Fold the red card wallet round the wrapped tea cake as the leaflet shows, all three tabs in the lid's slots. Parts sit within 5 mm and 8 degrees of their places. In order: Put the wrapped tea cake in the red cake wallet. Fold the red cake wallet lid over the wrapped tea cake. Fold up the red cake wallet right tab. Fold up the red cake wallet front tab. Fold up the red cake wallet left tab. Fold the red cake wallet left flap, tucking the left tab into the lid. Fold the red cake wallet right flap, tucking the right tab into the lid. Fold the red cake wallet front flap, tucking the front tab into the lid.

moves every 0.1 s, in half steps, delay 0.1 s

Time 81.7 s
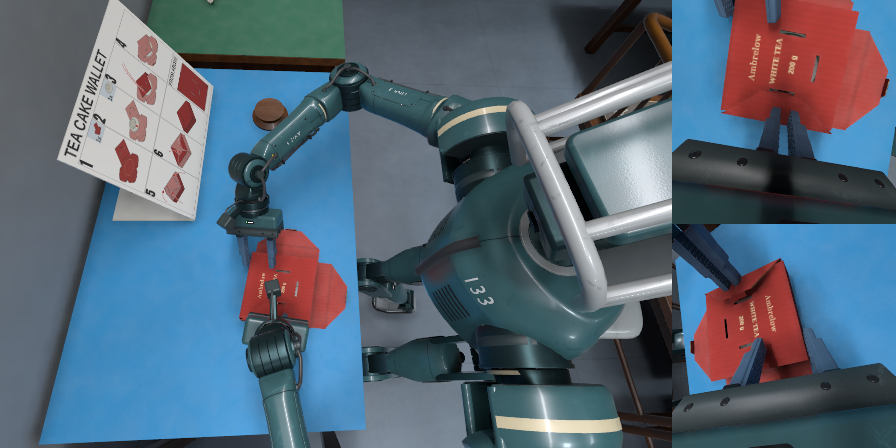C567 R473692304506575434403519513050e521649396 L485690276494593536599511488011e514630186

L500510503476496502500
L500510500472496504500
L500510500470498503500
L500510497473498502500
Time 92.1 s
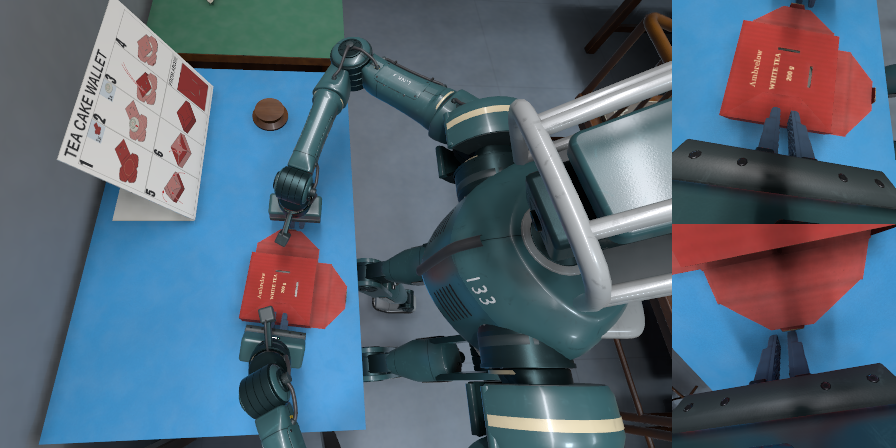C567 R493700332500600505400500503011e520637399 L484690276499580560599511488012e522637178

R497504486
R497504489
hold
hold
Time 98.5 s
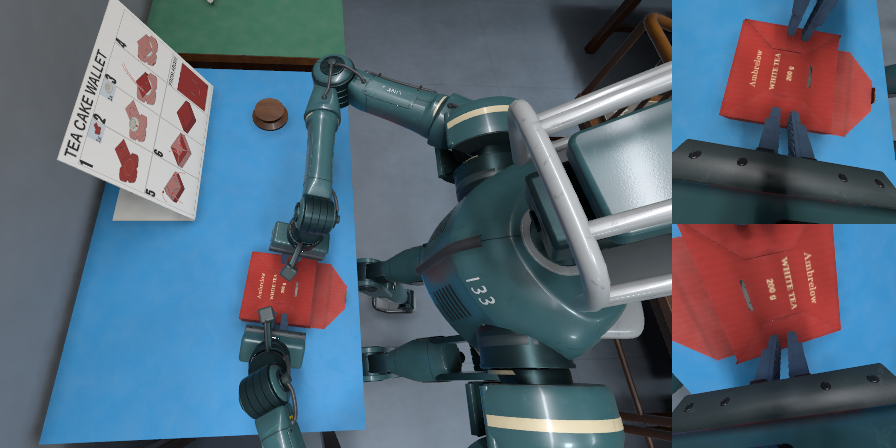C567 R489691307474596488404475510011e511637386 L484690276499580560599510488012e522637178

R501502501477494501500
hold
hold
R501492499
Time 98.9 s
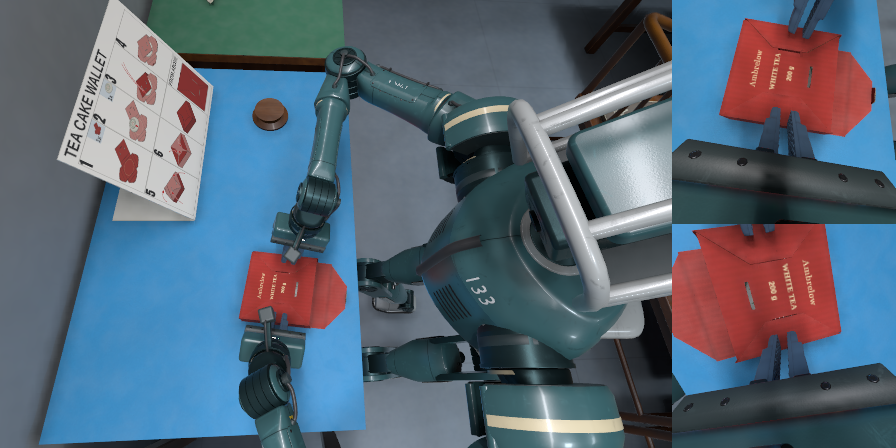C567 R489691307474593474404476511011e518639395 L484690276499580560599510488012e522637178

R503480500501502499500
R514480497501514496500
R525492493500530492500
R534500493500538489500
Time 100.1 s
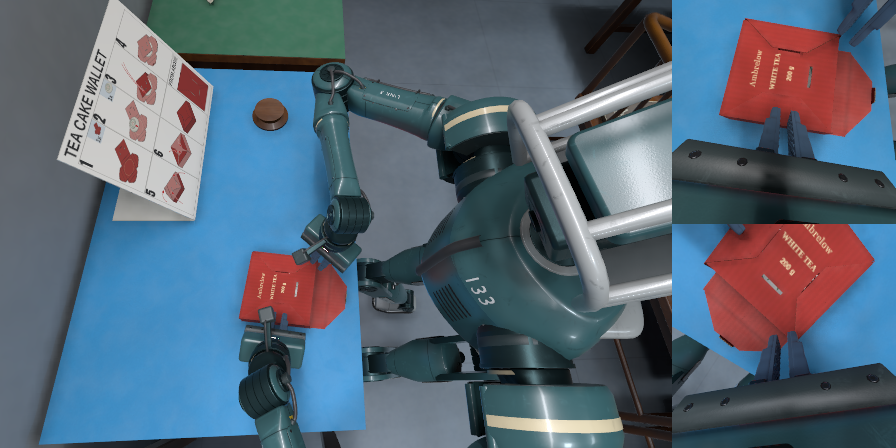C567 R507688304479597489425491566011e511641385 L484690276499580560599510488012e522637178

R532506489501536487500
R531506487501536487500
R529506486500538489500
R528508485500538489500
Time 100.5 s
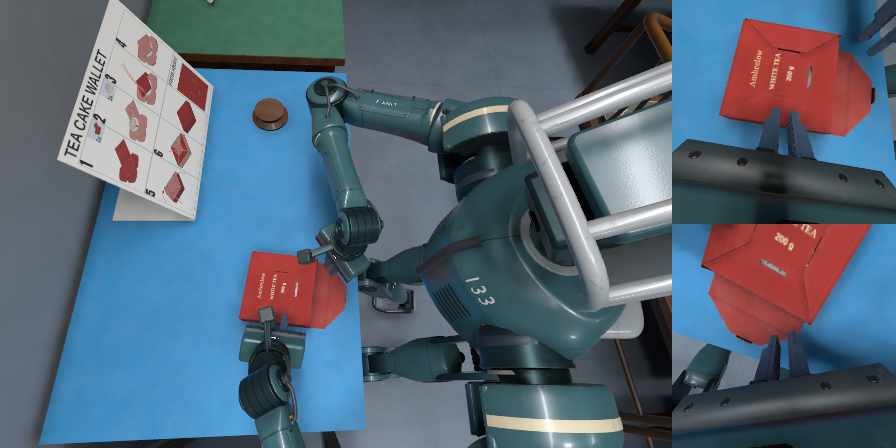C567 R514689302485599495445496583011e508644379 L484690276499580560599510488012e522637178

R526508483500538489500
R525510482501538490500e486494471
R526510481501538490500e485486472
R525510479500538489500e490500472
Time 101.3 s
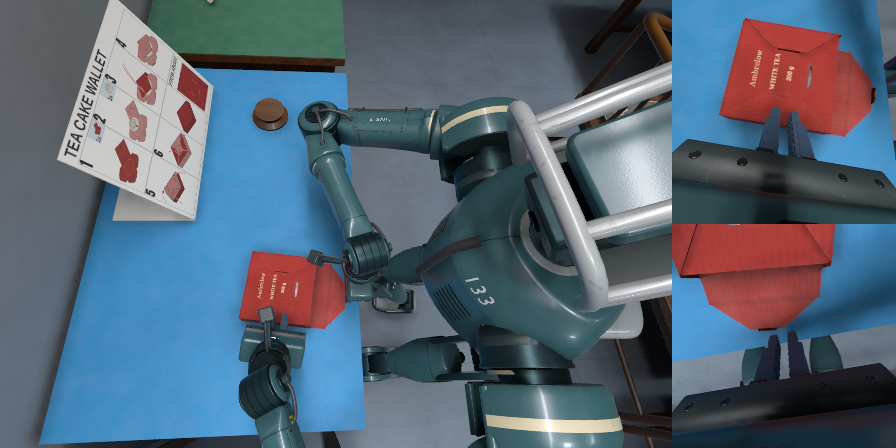C567 R525693294500600500498500600011e505648366 L484690276499580560599510488012e522638178

R520514478500534489500e495494479
R511524485500522494500e495494493
R500534497
R496536502
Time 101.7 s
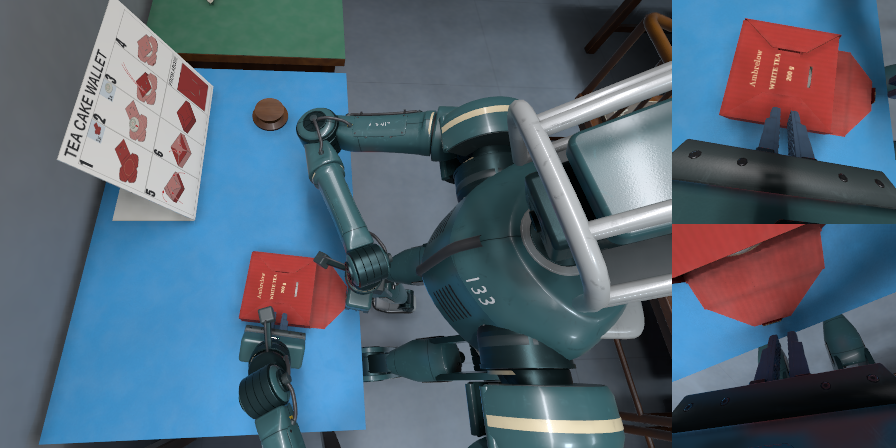C567 R528697290505600499518500598011e504649363 L484690276499580560599511488012e522637178

R497528500
R499516499
hold
hold
R490506502 L500522497
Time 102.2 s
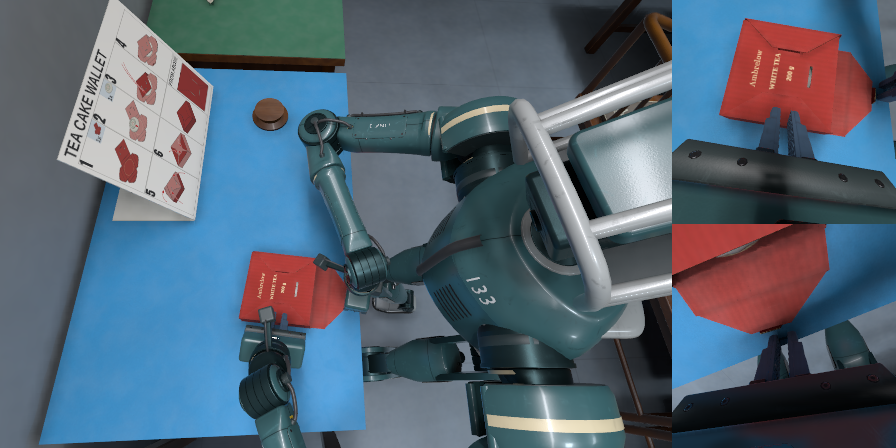C567 R528700290504600499518500598011e505651363 L484690276499580560599511488012e522637178

R483504503500500497500 L500526497
R477502504
R477502504
hold
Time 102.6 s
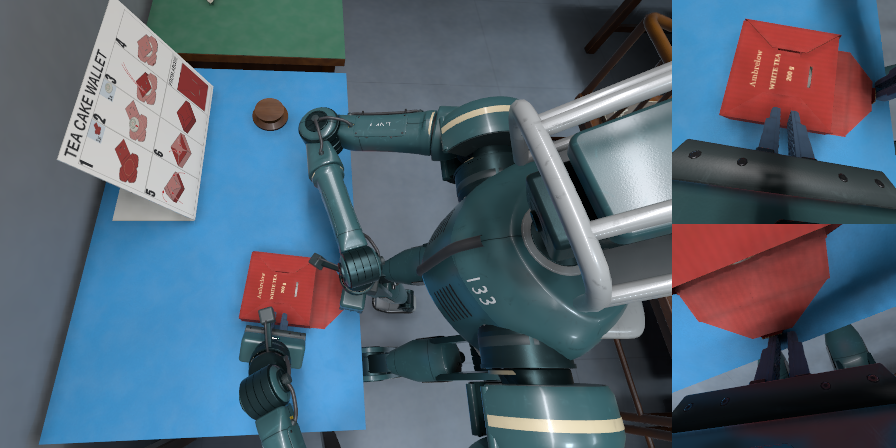C567 R526700291506600499518500598011e505651364 L484690276499579561599511488012e522638178

hold
R490502502
hold
hold
R490502502494502503500
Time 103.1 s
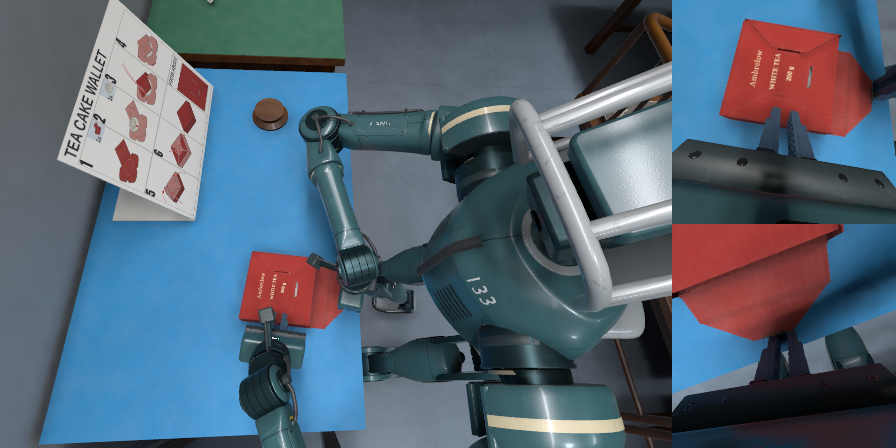C567 R525700291506600499517500598011e505650365 L484690276499579561599511488012e522638178

R490500502487502505500
R490498502483500503500
R490498502483500503500
R490498502483502503500
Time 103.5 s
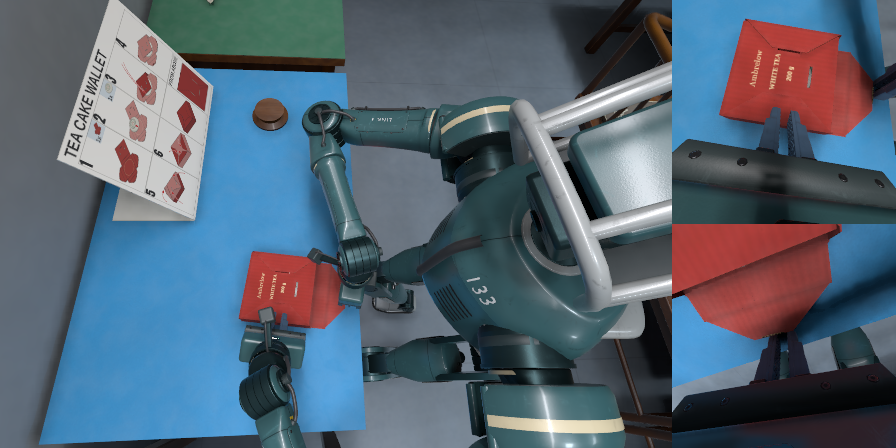C567 R525700291505599490517509598011e507651369 L484690276499579561599511488012e522638178

R489498500482502505500
R489498500483502506500
R489498500485500508500
R489498500488490513500
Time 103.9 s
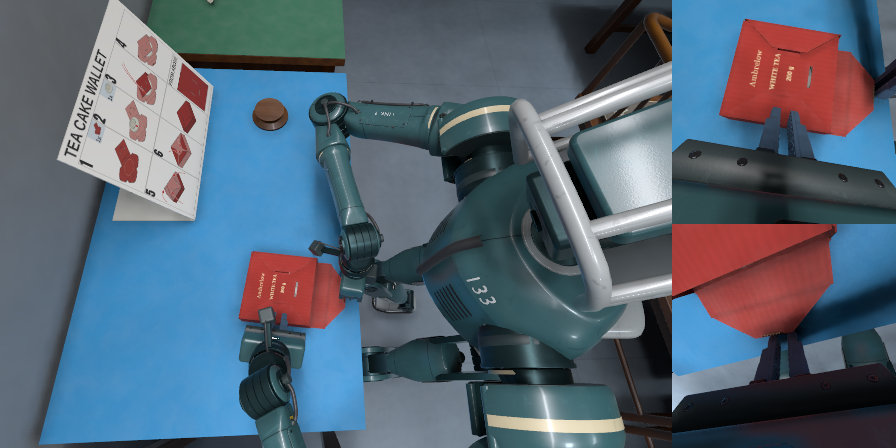C567 R525699291503597477517522596011e510653377 L484690276498579561599511488011e522638178

R489496500492478517500
R490488502496476516500
R487480502499480510500
R485474502
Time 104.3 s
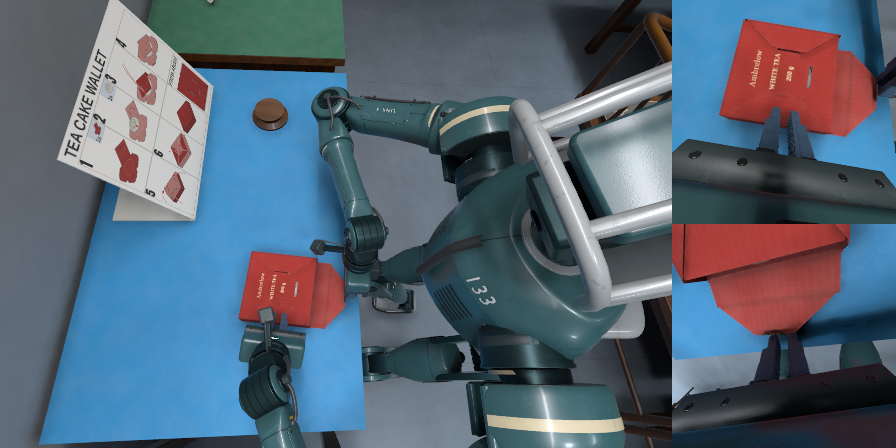C567 R525698291498596472502528596011e512652380 L484690276498579561599511488012e522638178

R482470502502496504500
R477470501500500506500 L501522499
R475470501499502510500 L501518499
R469472501499506513500
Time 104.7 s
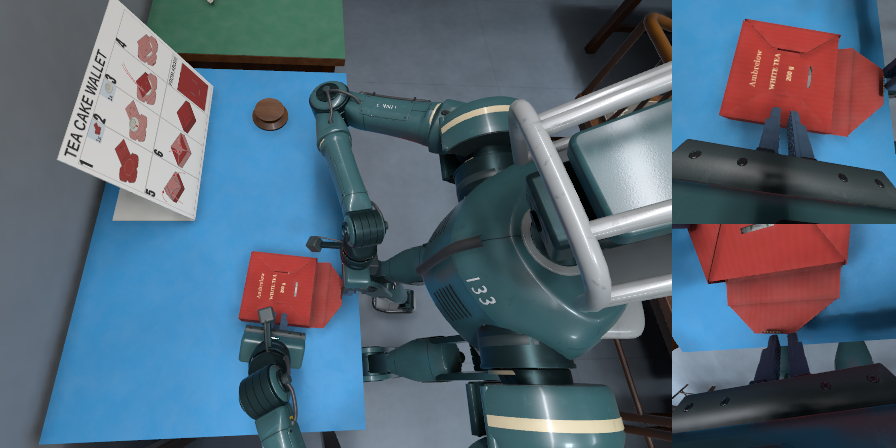C567 R522692292496596472498528596011e510648380 L484690276499580561599511488011e522638178

R465472503501508514500
R463478501500512511500
R460482502500516511500
R456488500501518514500e493482496
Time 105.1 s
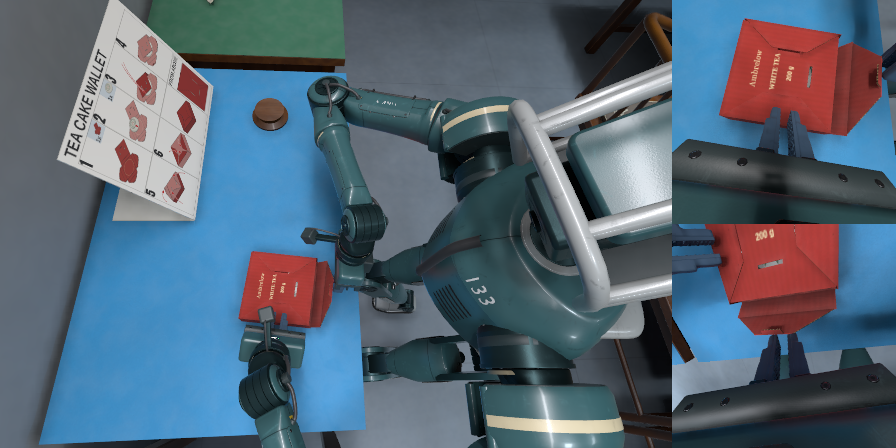C567 R516686292486595473503528596011e509645380 L484690276499580560599511488012e522637178

R450494500501518514500
R452502502502514515500
R456510503503508517500
R468514503503504517500
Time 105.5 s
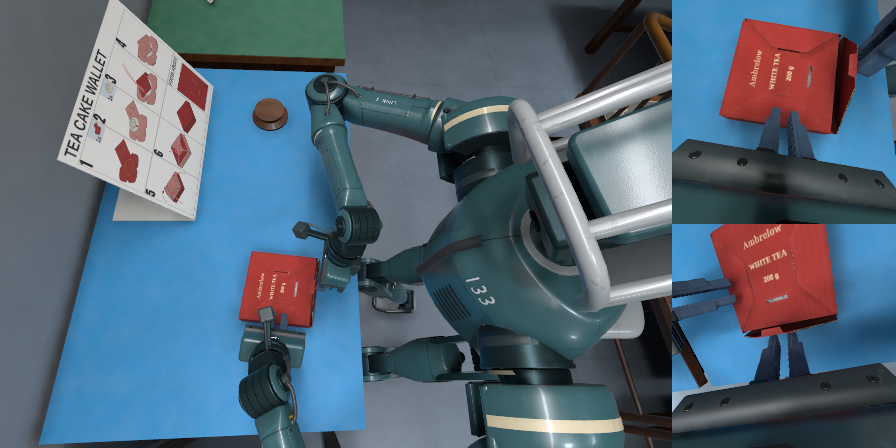C567 R506686292473593476511527596011e508642379 L484690276499580560599511488011e522637178

R477514501502504515500
R483514501502504510500
R486516501502502507500
R489518500
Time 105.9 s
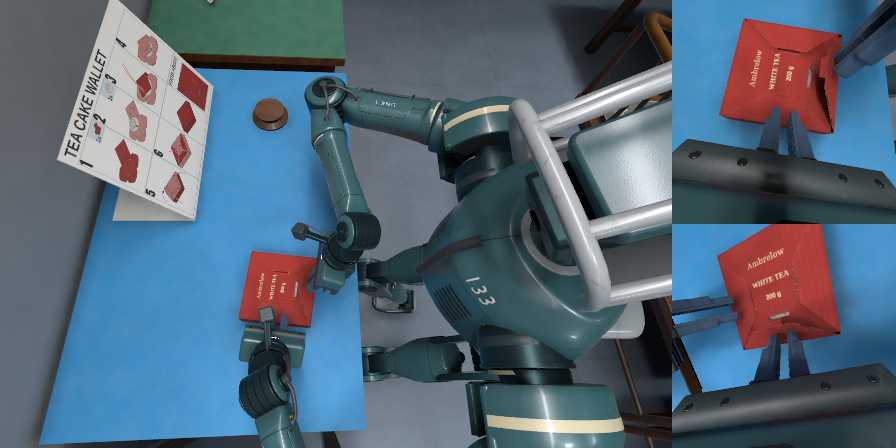C567 R502688293464591479511526596011e508643378 L484690276499580560599511488011e522637178

R493516502
R497512503
R500510503
R506508503
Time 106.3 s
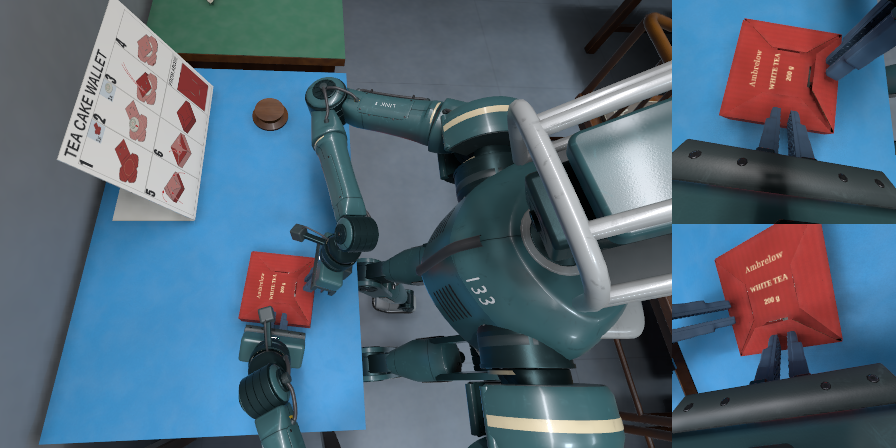C567 R501690293462590479510527596011e508644378 L484690276499580560599511488011e522637178

R511506502
hold
hold
hold
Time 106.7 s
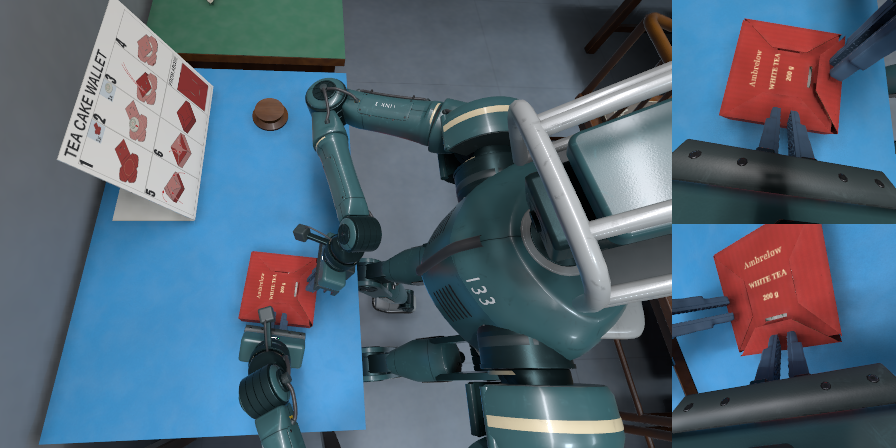C567 R502690293462590479510527596010e508645378 L484690276499580560599511488011e522637178

R496506504503500497500
R492506503
hold
R497506503
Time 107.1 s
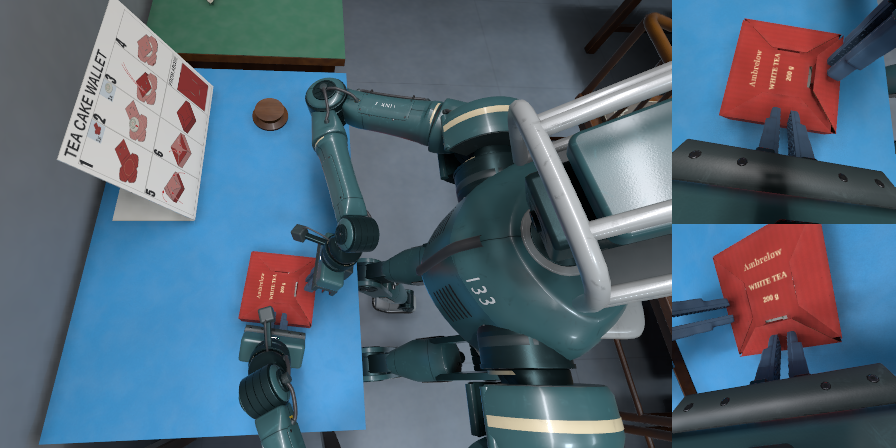C567 R501690293463591479510526596010e508644378 L484690276499580560599511488011e522637178

hold
hold
hold
R497508503500498492500
R497508503499496486500
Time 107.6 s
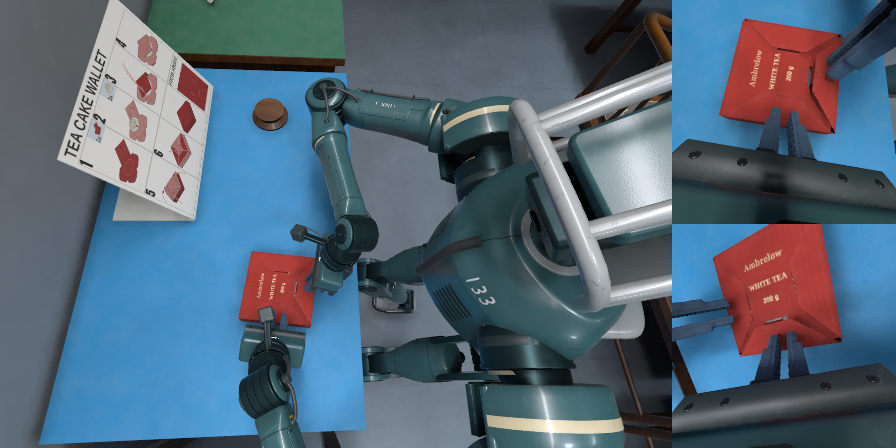C567 R501690293463591479510526596010e508644378 L484690276499580560599511488011e522637178

R497510503499494477500
R499510501499494472500
R499508501497494470500
R499508501498492473500
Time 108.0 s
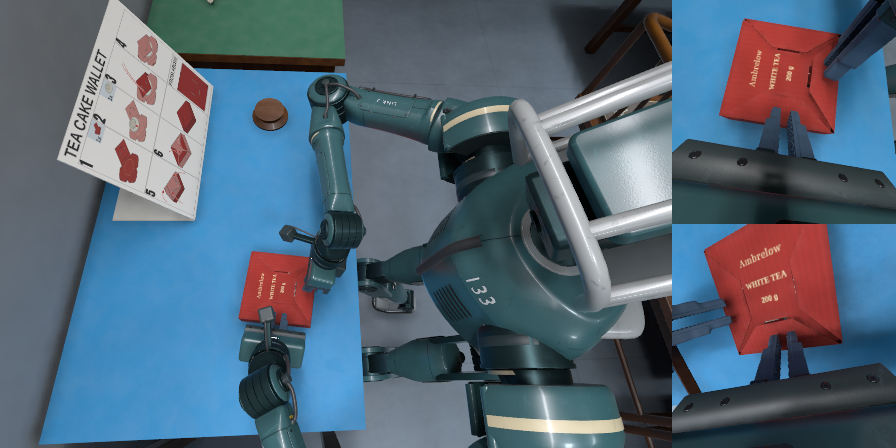C567 R500691293476594477511526596010e509644381 L484690276498580560599511488011e522637178

R499508501498492476500
R499508501498494476500
hold
hold
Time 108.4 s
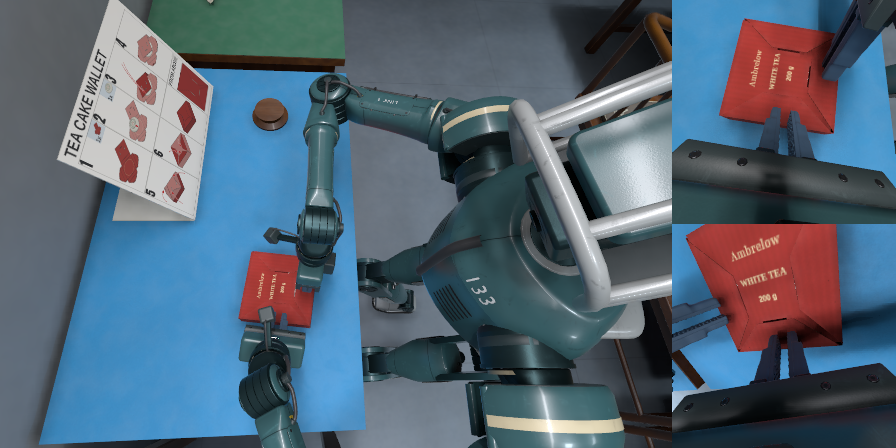C567 R500691293495596474510526596011e510645382 L484690276499580560599511488011e522637178

R497506503503504514500e497492500
R499504504504508528500
R497502503504510537500
R499500504506510535500
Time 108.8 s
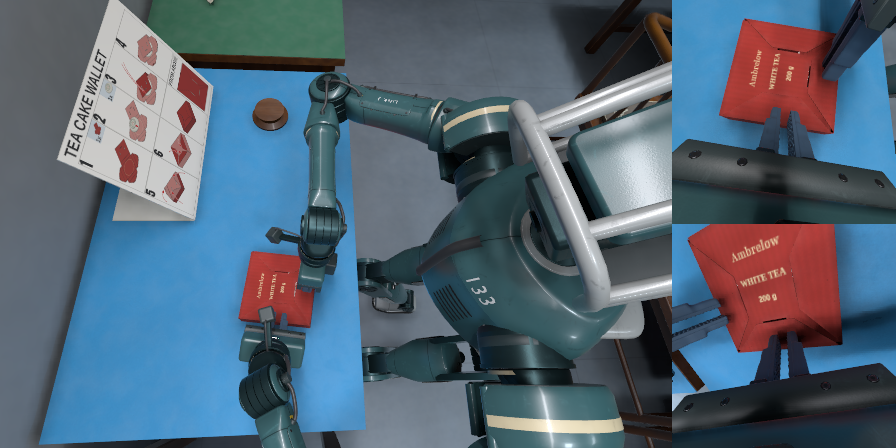C567 R500691293486596475511526596010e510643381 L484690276498580560599511488011e522638178

R499500501504506523500
R499502501
hold
hold
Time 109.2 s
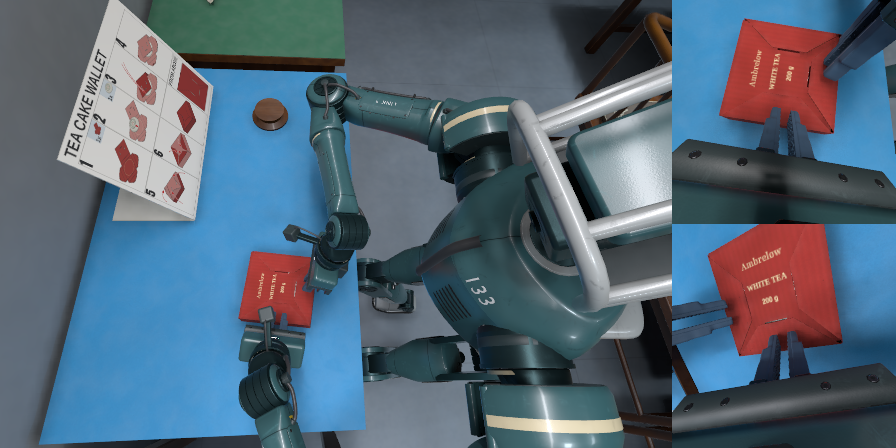C567 R500691293469593478510526596011e509643380 L484690276499580560599511488011e522638178

R499490501 L500496497
R500474508500500500525 L501476493497500500533
R510460536499492499500 L497458470503502506500
R520458570497484497540 L494454442509502511540
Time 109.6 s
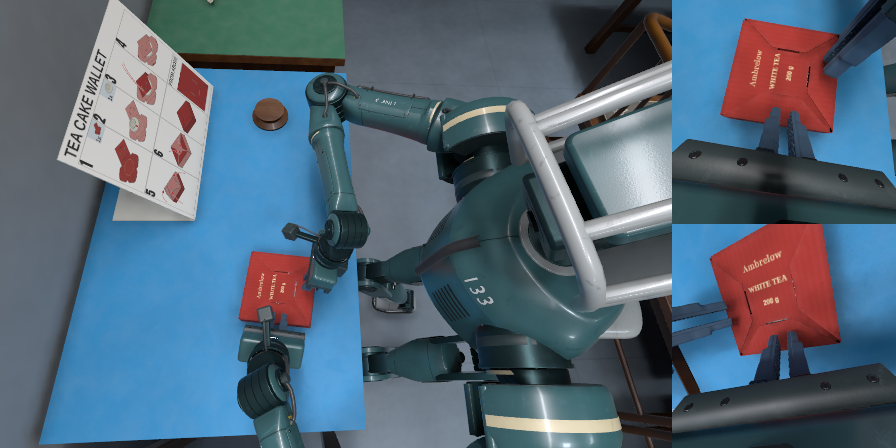C567 R500688294469593478511526596014e509642380 L484688276499580560599510488012e522637178

R523458587496480496538 L490454428512502514540
R522460588496480496540e581466610 L492456427512502514540
R522460588496480496540e593464603 L492456427510502512540
R523458590496480496540e606464595 L493460431510502512540
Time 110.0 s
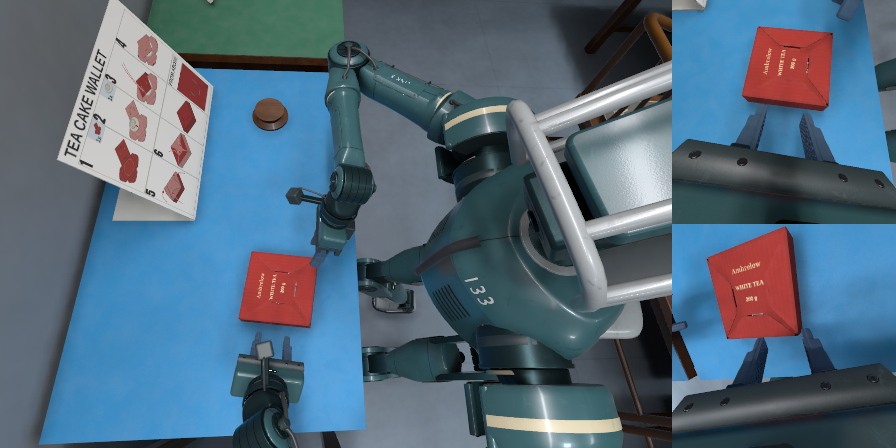C567 R504679310475593472499529596050e521636400 L483678262493575565597520488048e534634168

R523458590496480496540e617468586 L496476458506500508540
R522462583496480496540e614472568 L498492485503500503540
R513476553497488497533 L500500500500500500535
R504492520499496499500
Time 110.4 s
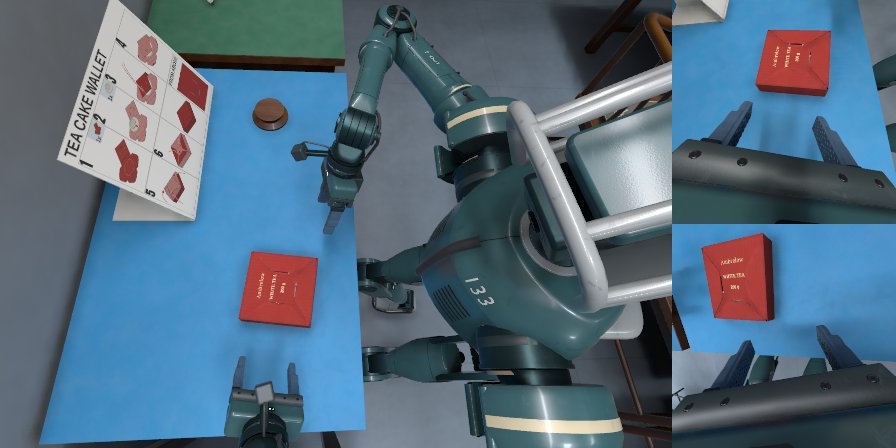C567 R509671328481592465486532594086e544629418 L482673253489571569596526488084e542632163

hold
hold
hold
R500502500
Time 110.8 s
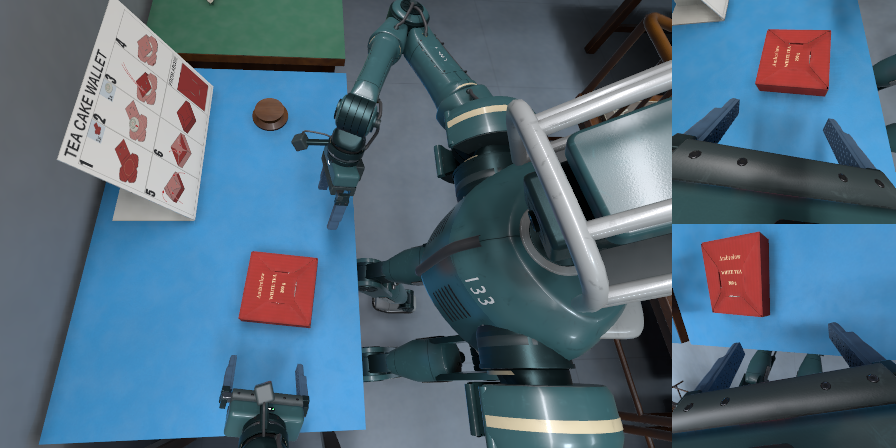C567 R510670331482592464484533593110e548628419 L482673253489572569596526488110e542632163

L500500500
R501502501
R501502501
hold
hold
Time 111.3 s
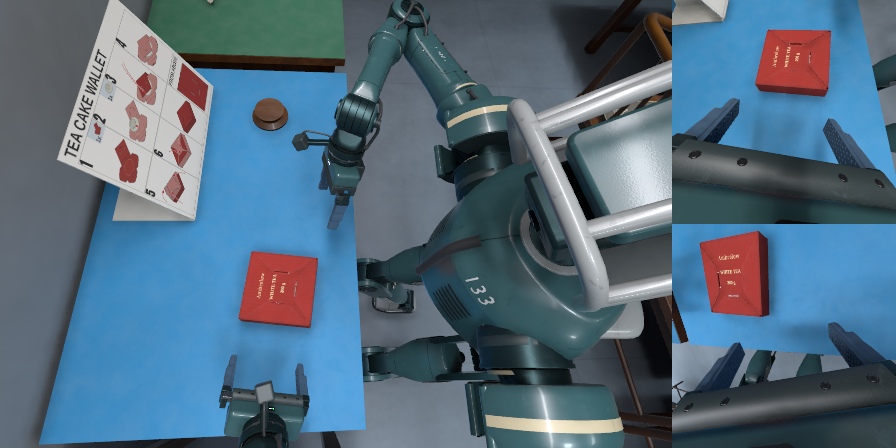C567 R510670331482592464484533593110e548628419 L482673253489572569596526488110e542632163

hold
hold
hold
hold
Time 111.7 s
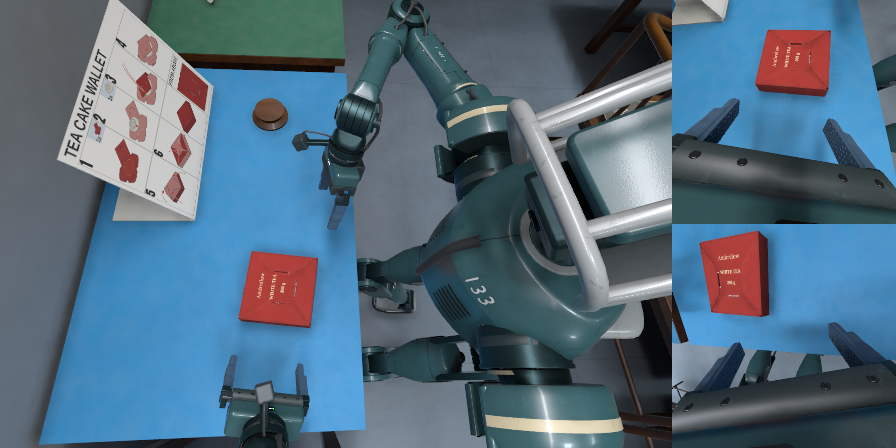C567 R510670331482592464484533593110e548628419 L482673253489572569596526488110e542632163

hold
hold
hold
hold
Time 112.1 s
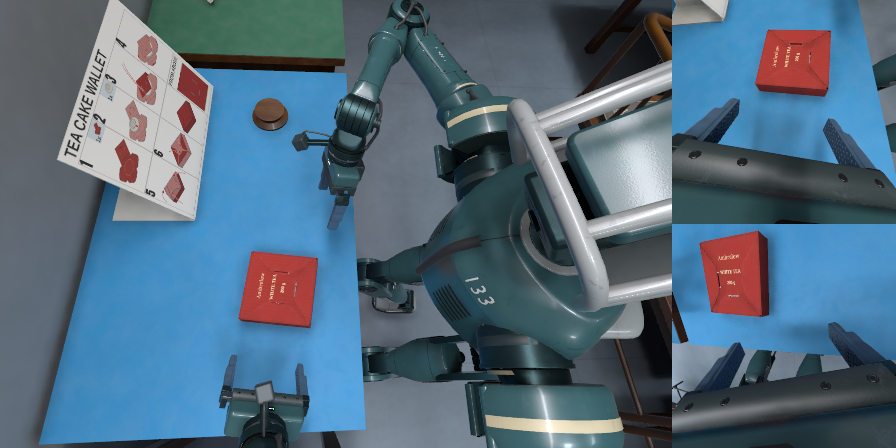C567 R510670331482592464484533593110e548628419 L482673253489572569596526488110e542632163

done
